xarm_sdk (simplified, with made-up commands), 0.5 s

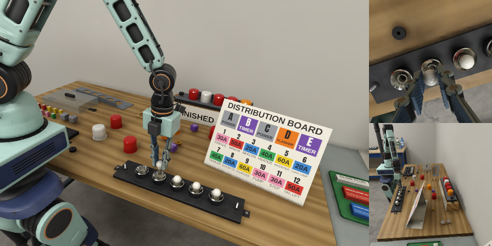R 204 -363 90, 0 1 -100, -7 -100 -1, 22. Base. Camera -302 -611 558, 82 29 -49, 37 -93 8
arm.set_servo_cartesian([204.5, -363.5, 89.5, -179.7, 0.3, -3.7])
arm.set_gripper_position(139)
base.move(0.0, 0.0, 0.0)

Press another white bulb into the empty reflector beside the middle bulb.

arm.set_servo_cartesian([198.2, -365.3, 61.9, -179.7, 0.3, -3.7])
arm.set_gripper_position(72)
base.move(0.0, -0.1, 0.0)
